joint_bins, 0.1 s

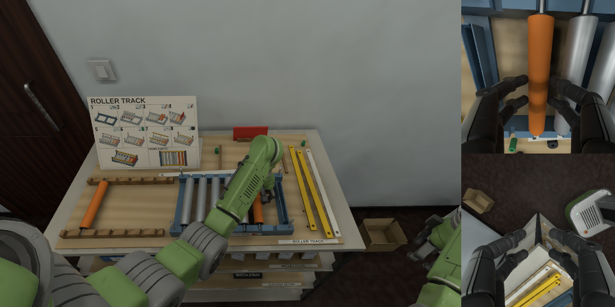R joints 32 -15 88 36 126 140 -55, 445 -426 1023, 0 0 -100, -85 53 0, 34, tips 18 -25 147, 18 24 146, -18 24 146, -18 -24 146. L joints -19 26 12 69 126 138 72, 564 34 933, 1 2 -100, -27 96 2, 30, tips 18 23 146, 18 -23 147, -18 -23 146, -18 23 146. Torso joints 800. Base. Head 14 47. Camera 111 17 1647, 66 17 -73, 24 -97 0

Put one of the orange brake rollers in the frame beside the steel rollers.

128 128 128 128 128 128 128 68 128 128 128 128 128 128 128 128 128 128 128 128 129 127 131 129 126 133 123 62 128 128 128 128 128 128 128 128 128 128 128 128 128 128 128 128 128 128
